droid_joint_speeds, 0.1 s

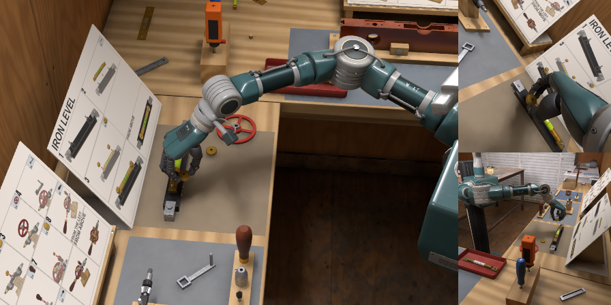R joints 101 11 -94 65 96 -56 8, 659 121 94, 0 0 -100, 68 73 0, 20, tips 15 29 124, 24 65 126, 6 63 125, -10 43 56, -22 41 51. Torso joints 564. Base. Camera 29 1102 1426, 31 -60 -74, -89 -45 -1

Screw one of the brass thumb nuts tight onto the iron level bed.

[-0.18, -0.27, 0.31, -0.70, 0.35, -0.25, -1.18, 0.95, 0.000, 0.000, 0.000, 0.000, 0.000, 0.000, 0.000, 0.000, 0.000, 0.000, 0.000, 0.000, 0.000, 0.000, 0.000, 0.000, 0.000, 0.000, 0.00]
